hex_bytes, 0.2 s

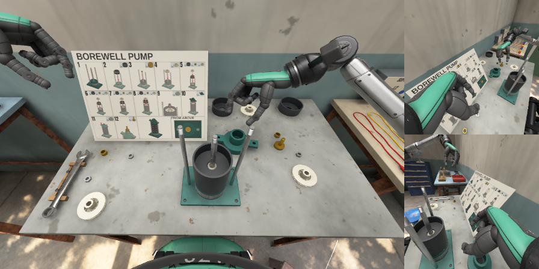R 95 280 296, -42 82 -38, -81 -14 58, 30, tips 15 14 125, 15 75 126, 6 44 75, -10 40 66, -21 39 59. L -287 164 280, 44 84 -32, -58 -1 -82, 16, tips 15 -25 124, 16 -69 126, 6 -43 74, -10 -40 66, -22 -40 59. Base. Head 0 45. Camera 473, 0 78 63, 100 0 0

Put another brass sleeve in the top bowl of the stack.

5C772E7DB8827D87A7CAF8068357FA8097AB7F3800800800800800800800800800800800800800800800D57800800800800800800800800800800800800800800800800800800800800
